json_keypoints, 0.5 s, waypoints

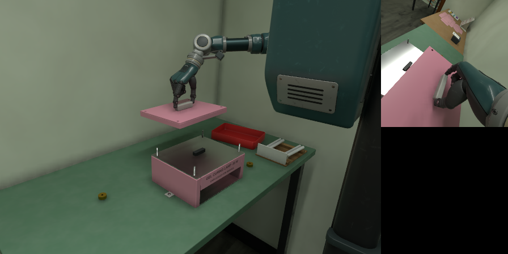R 524 -129 1046, -1 1 -100, 5 100 1, 50, tips 15 4 125, 15 92 126, 6 45 63, -10 42 56, -22 42 51. Camera -114 592 1322, 60 -71 -36, -76 -65 3
{"arm": {"points": [525.1, -130.2, 1165.6, 522.0, -163.9, 1045.3, 525.8, -94.4, 1045.9], "thumb": [14.9, 3.9, 124.6], "index": [15.1, 91.8, 125.7], "middle": [6.2, 45.3, 62.9], "ring": [-10.0, 42.0, 56.4], "little": [-21.7, 41.7, 50.9]}}

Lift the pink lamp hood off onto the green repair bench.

{"arm": {"points": [603.4, -168.9, 1093.9, 601.7, -195.9, 973.9, 604.7, -141.4, 974.0], "thumb": [17.6, 47.9, 115.8], "index": [18.6, 46.9, 118.3], "middle": [6.3, 45.3, 62.8], "ring": [-10.5, 41.5, 57.0], "little": [-21.3, 41.7, 50.7]}}
